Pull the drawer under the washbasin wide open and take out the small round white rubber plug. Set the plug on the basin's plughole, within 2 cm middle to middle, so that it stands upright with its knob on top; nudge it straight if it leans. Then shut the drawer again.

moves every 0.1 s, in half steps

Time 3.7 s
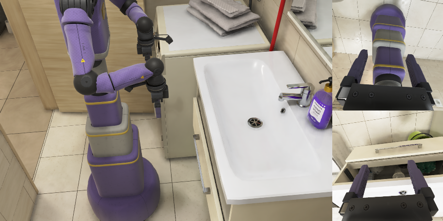C542 R488693466500600500493500600068e434646450 L477691538500600500506500400068e455646590

R498498501500500500495 L498498501
R514498503489490495500 L496502517
R539498508472472487491 L495506544
R551498511461462482500 L491510568
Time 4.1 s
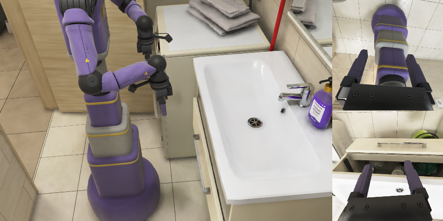C542 R494694467507599487480514597057e438646451 L476692544500600500506500400068e454645594

R547496510458460479494 L485514583
R540494506456460479500 L478516594
R534492504458460479493 L471518598
R532492506458460479500 L463520598
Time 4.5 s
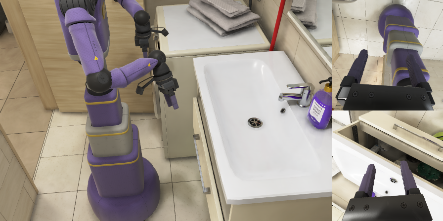C542 R503693469530587461458549577044e443647453 L471696565500600500506500400068e444638609

R527494507457460481494 L455522598
R527492507457460481500 L445522593
R527492507458462479494 L437520587
R531492510458460479500 L432520574
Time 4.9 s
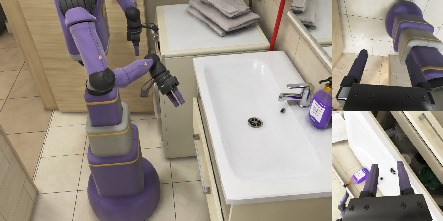C542 R509691470552568449450573546032e445647455 L461700583500600500506500400068e431625622

R532490510460460480495 L429518560
R538490512460460480500 L432516547
R542492513460458480500 L440514534
R532494510471470484500 L458508520
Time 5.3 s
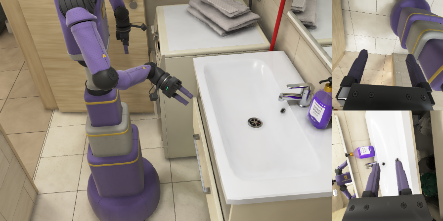C542 R519690474579540453455589501027e448648457 L445705595500600500506500400068e425616625

R511496505487486493500
R500498500 L494500499
hold
hold
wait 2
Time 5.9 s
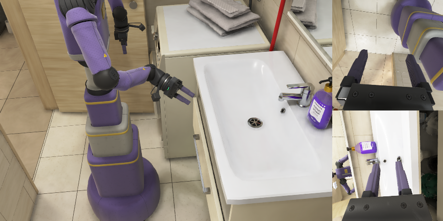C542 R520689474581537455457590496027e448648457 L444705595500600500506500400068e424615626

R497498495 L499498498
hold
R497498495
hold
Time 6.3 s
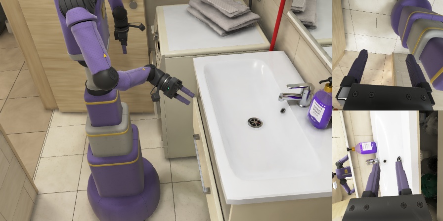C542 R519689474581537455457590497027e448647456 L444705595500600500506500400068e424615626

hold
R498500500
R498504500 L497502497
R498508500e500512502 L497508497e502510500
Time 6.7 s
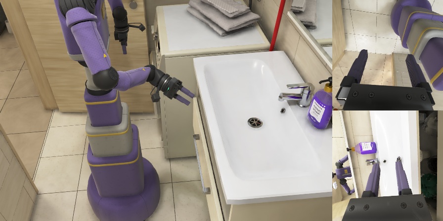C542 R519690474581537455457590497027e448647457 L444705595500600500506500400068e424615626

R499514498e495522503 L498516500e502518500
R499522498e495530503 L500522500e502524500
R498528500e495534503 L499528498e500530500
R496534499e495540503 L499534498e500536500
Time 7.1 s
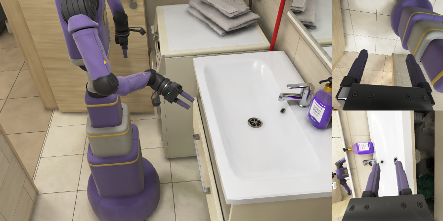C542 R519696474581537455457590497027e447654457 L444711595500600500506500400068e424621626

R499540498e495544505 L496538499e500540500
R498546500e496546507 L498544500e500544498
R496548499e496546507 L499548498e500548498
R499544498e497544503 L499544498e502546499
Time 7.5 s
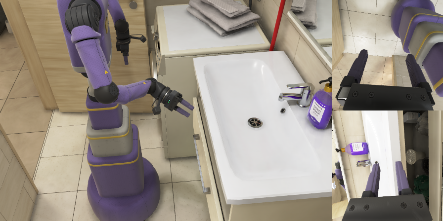C542 R519705474581537455457590497027e445664458 L444720595500600500506500400068e424630625

R499540498e499544504 L499540498e502542500
R498538500e500542502 L498538500e502540500
R498538500e500542502 L498538500e502538500
R498540500e499542504 L498538500e502540500
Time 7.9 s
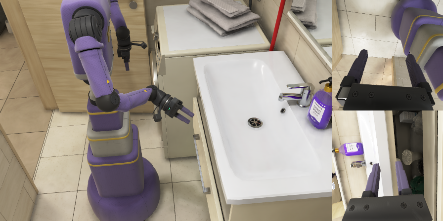C542 R519715474581537455457590497027e445673459 L444731595500600500506500400068e425640625

R498538500e498542501 L497536497e502538500
R499538498e498542501 L497538497e502540500
R499540498e500542502 L498540500e502542500
R498540500e500542502 L498538500e502540500
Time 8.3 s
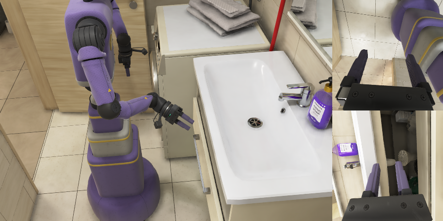C542 R519723474581537455457590497027e444682459 L444738595500600500506500400068e425648625

R498538500e500542500 L499536498e504538501
R499538498e500542502 L498540500e504540501
R499540498e498542501 L498540500e502540500
R496538499e500542502 L499538498e502540500
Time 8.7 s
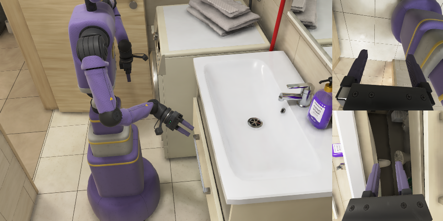C542 R519733474581537455457590497027e444692459 L444748595500600500506500400068e426657626

R496536499e500542500 L499536498e504538501
R499540498500500502500e500542502 L498540500e504542501
R499542498e500542502 L498540500e504542501
R499540498e500542502 L499538498e504540501
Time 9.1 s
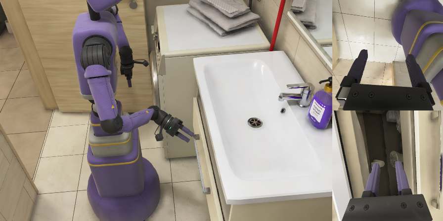C542 R519742474581538455456590496027e444701459 L444757595500600500506500400068e426666626

R498538500e500542502 L499536498e504538501
R498536500e500542500 L498536500e504538501
R499540498e500544502 L498540500e504542501
R499544498e500544502 L498544500e504544499
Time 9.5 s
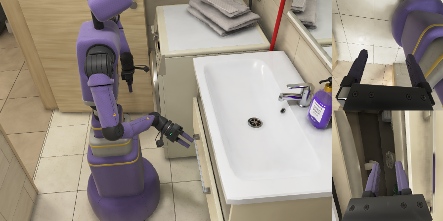C542 R519751473581538455456590497027e443711459 L444767595500600500506500400068e427675626

R498540500e500542502 L498540500e504542501
R498538500e500542502 L499538498e504540501
R498538500e500542502 L499538498e506540501
R498538500e500542502 L498538500e506540501
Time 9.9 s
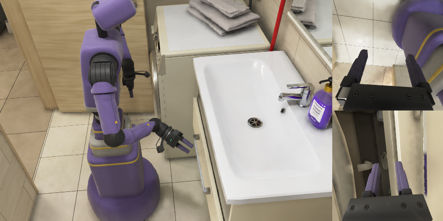C542 R519760474581538455456590496027e443720459 L444776595500600500506500400068e428684626

R498540500e500542502 L498538500e506540501
R499540498e500542502 L498538500e506540501
R500540498e500542502 L498540500500500500500e504542499
R500538500e501542502 L498540500e506540501
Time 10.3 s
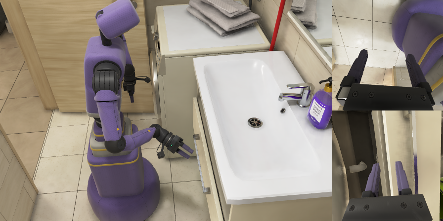C542 R519769474581538455456590497027e442730460 L444785595500600500506500400068e429692626

R498538500e500542502 L499538498e506540501
R498540500e499542504 L499538498e506540501
R498538500e500542502 L498538500e506538501
R499538498e498542501 L500538500e506538501
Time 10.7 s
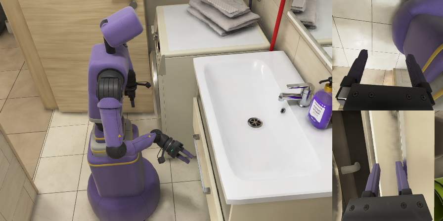C542 R519778474581538455456590497027e442739460 L444793595500600500506500400068e430701626

R499538498e497542503 L500538498e506540501
R498536500e497542503 L499536498e506538501
R500530498e498542501 L498532500e508534502
R500526498500500498500e498538501 L498526500e510528502
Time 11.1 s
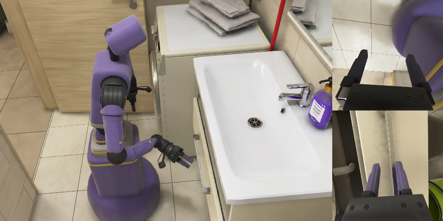C542 R519786473581538455456590497027e441748460 L444801595500600500506500400068e432709627

R498518500e497528503 L500518500e508520502
R498512500e497518505 L500512500e502514500
Re496510507 Le500508500
hold
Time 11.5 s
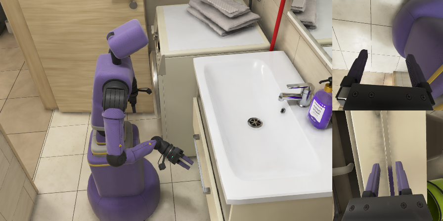C542 R519788474581537455457590497027e440753461 L444803595500600500506500400068e433712627

hold
R501502496
R520510486
R539518477
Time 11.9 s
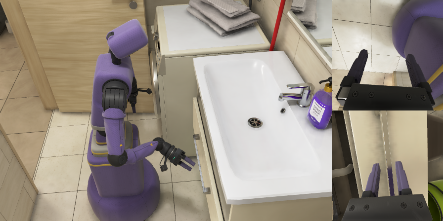C542 R521789472581537455457590497027e441753461 L444803595500600500506500400068e433712627

R546520474502500500500
R541520475
R532516479
R522510485
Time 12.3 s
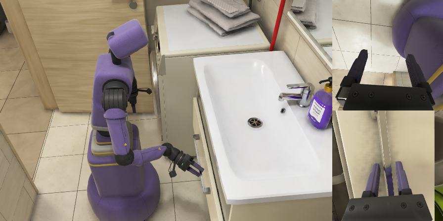C542 R531793467581538455457590497027e448753462 L444803595500600500506500400068e433712627

R513506491 L498500500
hold
hold
R498500500500500500473
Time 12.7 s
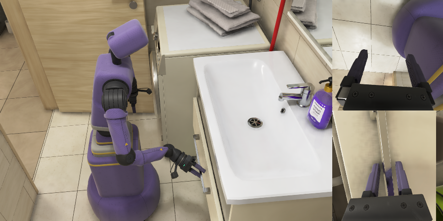C542 R533794466581538455457590497027e449753462 L444804595500600500506500400068e432712627

R498500500
hold
hold
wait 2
R484500498
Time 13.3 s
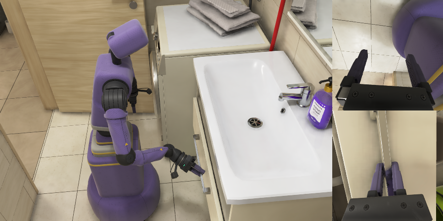C542 R533794466581538455457590497015e449753463 L444804595500600500506500400068e432712627

R468500498
R447500497
R427500496
R413500494
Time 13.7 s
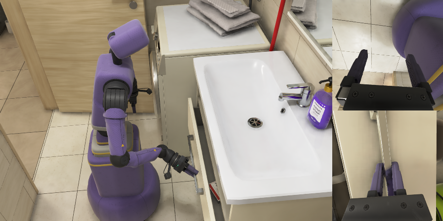C542 R525794466581537455457590497015e441752459 L444804595500600500506500400068e433712627

R407500493
R403500492e444474476
R401500491e448472477
R401500491e451470481 L498500500
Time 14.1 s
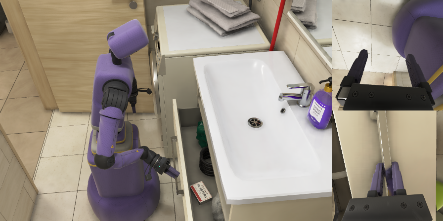C542 R501794464581537455457590497015e428746453 L444804595500600500506500400068e433712627

R401500491
R405500492
R409500492
R425500493
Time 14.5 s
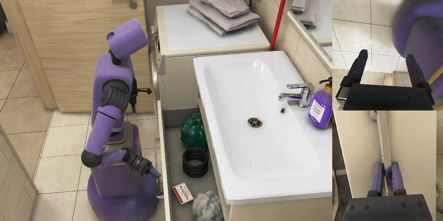C542 R480794463581537455457590497015e418738451 L444804595500600500506500400068e432712627

R444500494
R460500496
R470500497
R482500498
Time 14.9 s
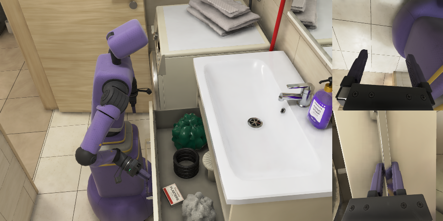C542 R471794462581537455457590497015e414735450 L444804595500600500506500400068e432712627

hold
hold
R499500498500502500514
hold
hold
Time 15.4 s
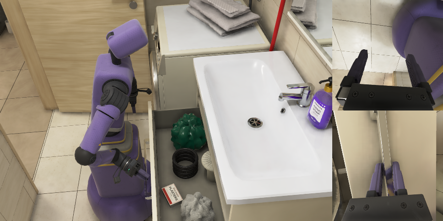C542 R470794462581537455457590497017e414735450 L444804595500600500506500400068e432712627

hold
R496496501500500500500
R478476513493494496500
R463450524484488490500
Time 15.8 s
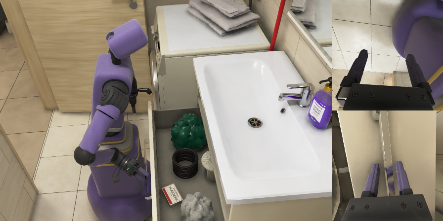C542 R468792463582536455458590495029e412734450 L444804595500600500506500400068e432712627

R477422527472478481500
R500406531459468473500
R519406538455460472500
R530414545455456472500
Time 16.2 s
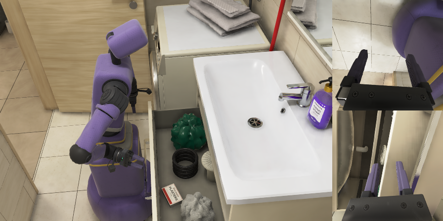C542 R467773471595511469477590463029e411729447 L444804595500600500506500400068e432712627

R540430553458452477500
R550446562459450481500
R556460566461448484500
R555470568462444486500
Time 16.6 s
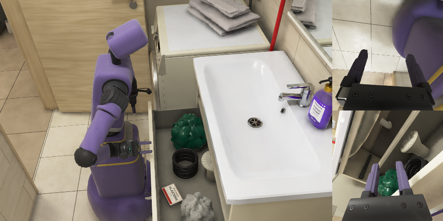C542 R476762482600494500504578437029e418727441 L444804595500600500506500400068e432712627

R553478567464444487500
R551484567462446488500
R548488564462446488500
R544492561460446488500
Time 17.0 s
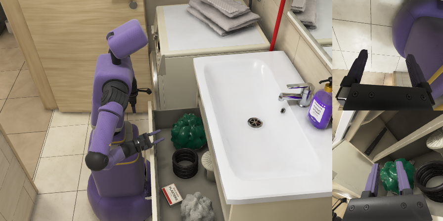C542 R489758498588492547543553427029e430726436 L444804595500600500506500400068e432712627

R544496556458448487500
R542500554456450485500
R540504547454452484500
R541506541453456484500
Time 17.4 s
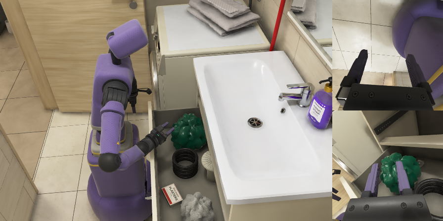C542 R499758510564504577574524437029e442726434 L444804595500600500506500400068e432712627

R545510534447464482500
R549512527443470481500
R553512520441476481500
R557512512439484478500
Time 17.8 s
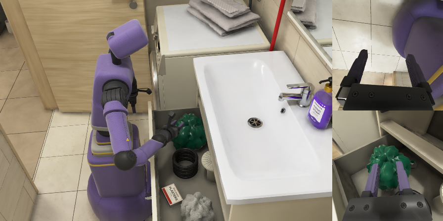C542 R510761517547531583588490454029e457725435 L444804595500600500506500400068e432712627

R558510508437490480500
R559508505437492480500
R560506499437496480500
R555504493442498483500e557504535
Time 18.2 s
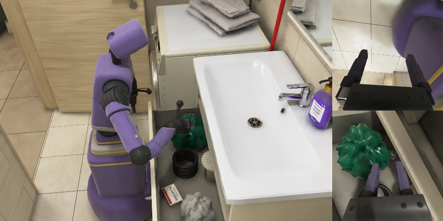C542 R522763518548556567587461470029e470727441 L444804595500600500506500400068e432712627

R533500494463500491500e538498522
hold
hold
hold
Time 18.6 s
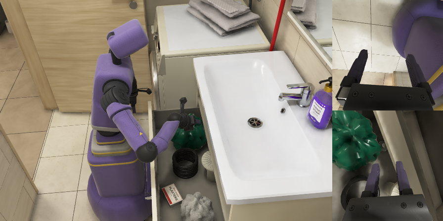C542 R528763518552566554584450480029e474726444 L444804595500600500506500400068e432712627

hold
hold
hold
R500500502
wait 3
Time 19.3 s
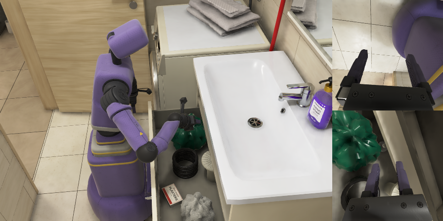C542 R528763518552566554584450480029e475727444 L444804595500600500506500400068e432712627

R499504498 L498502500
R498516500e493534504 L498514500e502516500
R496532499e490562508 L496530499e504532501
R498546500e490570508 L498544500e504544499
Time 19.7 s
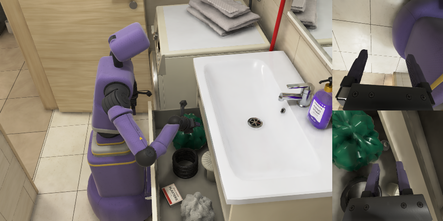C542 R528769518552567554585450480029e473733445 L444809595500600500506500400068e432716627

R498550500500500500500e492568508 L498548500500500500500e502550499
R498548500e492566508 L499548498e502548499
R498540500e497558505 L499540498e506542500
R499538498e497554505 L500538500e508538502
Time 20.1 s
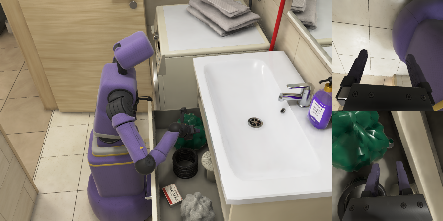C542 R528780518552567554585451480029e471747446 L444819595499600500506500400068e433726627

R499536498e497554505 L498538501e508538502
R498532500e499556506 L498534500e508536502
R500522500e500554506 L500524498e516528504
R500508500500500498500e498536508 L502512499500500498500
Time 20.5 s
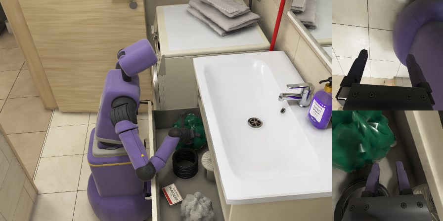C542 R528786518552567554585451480029e470759447 L444826595499600500506500400068e436734627

hold
hold
hold
hold
hold
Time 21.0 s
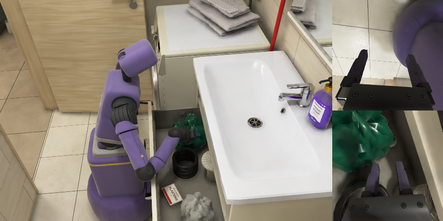C542 R528786518552566554584450480029e470761448 L444826595500600500506500400068e436734627

Re510490494
Re517476488
Re522470485
Re519472488 L498498500
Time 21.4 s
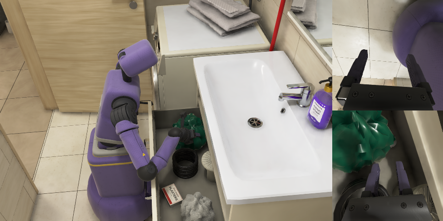C542 R528786518552566554584450480029e473757445 L444826595500600500506500400068e436734627

hold
hold
hold
R510512501499496498500
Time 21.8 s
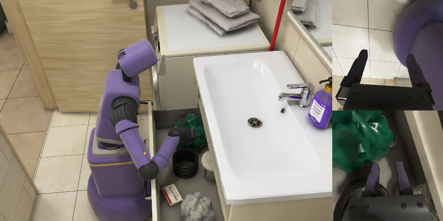C542 R528786518552566554584450480029e474755444 L444826595500600500506500400068e436734627

R522526502497492495503
R532536502496488493500
R540540504495486488500
R542542504495486488500
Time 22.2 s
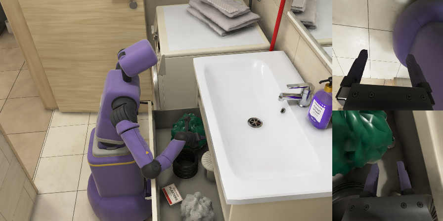C542 R535793519551565556582445489032e477757448 L444826595500600500506500400068e436734627

R540540506497488489500
R537536507497490489500
R532534510498492491500
R528532513498494493503
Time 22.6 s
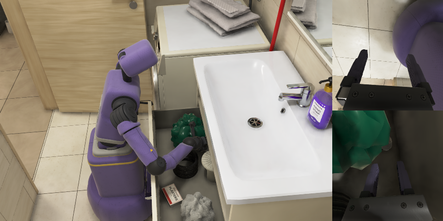C542 R543801520551563558579439496032e482758453 L444826595500600500506500400068e436734627

R525530517
R521528516
R519526513498500500500
R518524509496502499500
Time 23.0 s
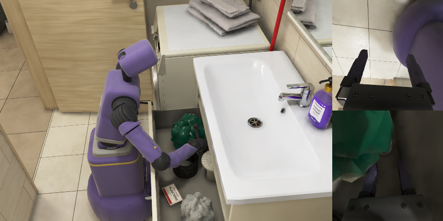C542 R549809524551563559578437499035e486760460 L444826595500600500506500400068e436734627

R517520504496506501500
R519518505500508502500
R519516507501510502503
R518512511503510503500
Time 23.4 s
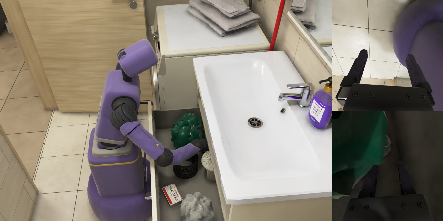C542 R553813526553564556578438496035e488762467 L444826595500600500506500400068e436734627

R517510513505510503500
R519506515507510504500
R517502515508510502500
R508500508506506501500
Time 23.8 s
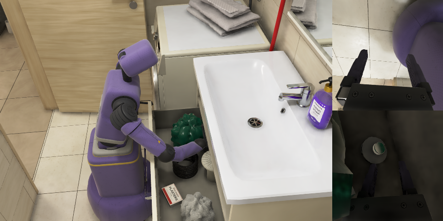C542 R559816529556563554579441486038e490763473 L444826595500600500506500400068e436734627

R501498502
hold
hold
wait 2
R494496499
